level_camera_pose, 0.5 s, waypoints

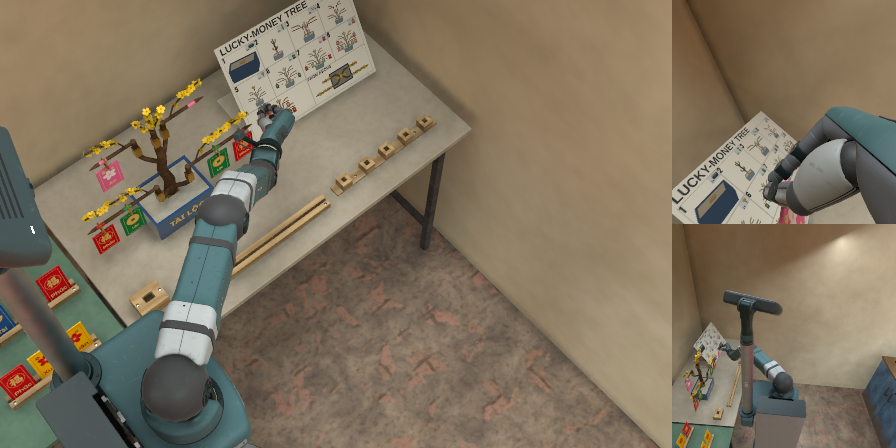R -179 1876 1348, -43 41 80, 85 -13 52, 0, tips 15 37 124, 17 50 125, 7 45 63. Base. Camera 2172, 0 88 48, 100 1 0
R455969587457541580585487552000t500500500i500500500m500500500 B500500500

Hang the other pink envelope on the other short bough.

R434962599445539574582510556000t502512496i501495497
